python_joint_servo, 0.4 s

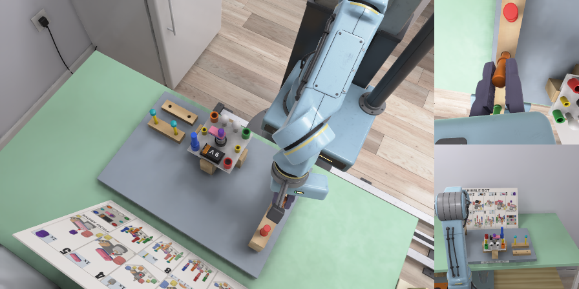R joints -2 4 2 112 -7 52 146, 498 51 178, 33 11 -94, 35 -94 1, 13. Torso joints 352. Camera 713 26 852, -35 -20 -91, -51 86 1
arm.servo_j([-0.040, 0.073, 0.041, 1.949, -0.121, 0.910, 2.556])
arm.gripper.move(0.013)
torso.move(0.352)

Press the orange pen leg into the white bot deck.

arm.servo_j([-0.044, 0.030, 0.036, 1.709, -0.253, 1.249, 2.488])
arm.gripper.move(0.000)
